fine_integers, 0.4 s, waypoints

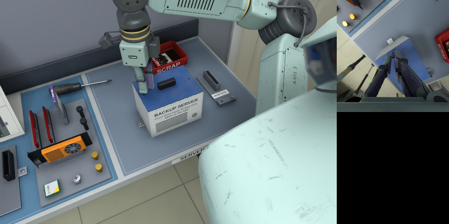R 571 122 153, 0 0 -100, 83 -56 0, 7. Camera 104 249 611, 60 -24 -77, -42 -91 -4
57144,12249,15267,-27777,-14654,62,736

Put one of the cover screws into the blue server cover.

57188,12191,14748,-27793,-14645,52,0
